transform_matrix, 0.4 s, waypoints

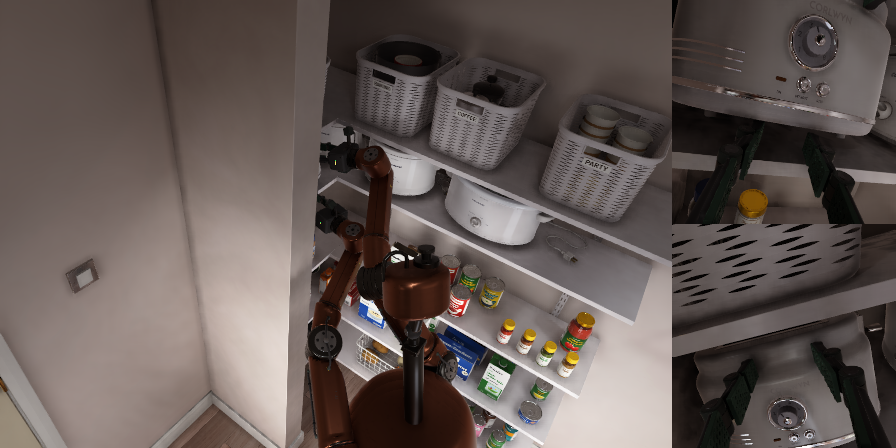R 768 -375 1509, 96 2 -26, 2 -100 0, 67. L 757 -357 1338, 97 -24 -1, -24 -97 0, 50. Camera -77 732 2384, 41 -64 -65, -80 -59 8
right matrix: 0.261 0.024 0.965 0.768 0.006 -1.000 0.023 -0.375 0.965 0.000 -0.261 1.509; gripper: 0.067
left matrix: 0.011 -0.237 0.971 0.757 -0.004 -0.971 -0.237 -0.357 1.000 -0.001 -0.012 1.338; gripper: 0.050

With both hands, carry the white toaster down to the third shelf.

right matrix: 0.241 0.013 0.970 0.753 0.002 -1.000 0.012 -0.374 0.971 -0.001 -0.241 1.496
left matrix: 0.013 -0.239 0.971 0.759 -0.004 -0.971 -0.239 -0.356 1.000 -0.001 -0.013 1.336
